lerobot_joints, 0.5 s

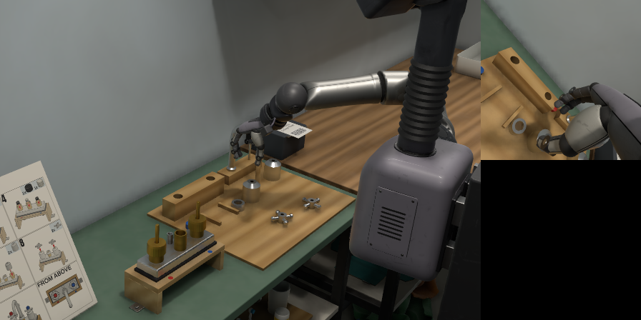R joints 116 77 59 117 -118 -60 58, 496 -272 154, -1 0 -100, 99 -15 -1, 45, tips 12 11 104, 20 68 105, 5 68 105, -8 34 56. Torso joints 772. Base. Camera -210 1127 928, 41 -79 -45, -87 -49 7
{"j1.pos": 115.7, "j2.pos": 77.1, "j3.pos": 59.2, "j4.pos": 117.3, "j5.pos": -118.4, "j6.pos": -59.7, "j7.pos": 57.7, "grip.pos": 55, "thumb_x.pos": 12.4, "thumb_y.pos": 10.8, "thumb_z.pos": 104.4, "index_x.pos": 19.8, "index_y.pos": 68.0, "index_z.pos": 105.5, "middle_x.pos": 5.0, "middle_y.pos": 68.2, "middle_z.pos": 105.3, "ring_x.pos": -8.3, "ring_y.pos": 33.8, "ring_z.pos": 55.6, "t1.pos": 771.6, "forward.pos": 0.0, "left.pos": 0.0, "turn_left.pos": 0.0}

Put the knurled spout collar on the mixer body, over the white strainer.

{"j1.pos": 101.1, "j2.pos": 70.2, "j3.pos": 55.8, "j4.pos": 108.9, "j5.pos": -132.2, "j6.pos": -46.2, "j7.pos": 69.2, "grip.pos": 56, "thumb_x.pos": 12.5, "thumb_y.pos": 10.5, "thumb_z.pos": 104.5, "index_x.pos": 19.8, "index_y.pos": 67.9, "index_z.pos": 105.5, "middle_x.pos": 5.0, "middle_y.pos": 68.3, "middle_z.pos": 105.3, "ring_x.pos": -9.1, "ring_y.pos": 33.8, "ring_z.pos": 55.2, "t1.pos": 771.6, "forward.pos": 0.1, "left.pos": 0.0, "turn_left.pos": 0.0}
